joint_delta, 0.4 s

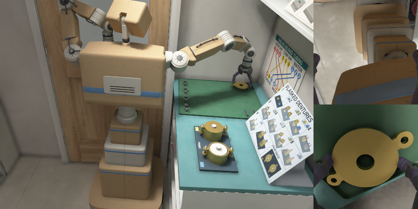R joints -46 123 -9 51 -46 53 32, 299 -721 24, 1 0 -100, 57 82 0, 85, tips 0 -52 147, 0 50 147. L joints 139 19 -80 140 -65 46 -44, 185 129 172, 0 0 -100, 0 -100 0, 126, tips 0 75 146, 0 -74 147. Torso joints 432. Base. Camera -1254 -226 895, 82 3 -57, 7 -100 4

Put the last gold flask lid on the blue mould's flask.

R528514478500482517487484t500520498i500471496 L500501500502500500501500 B500500500
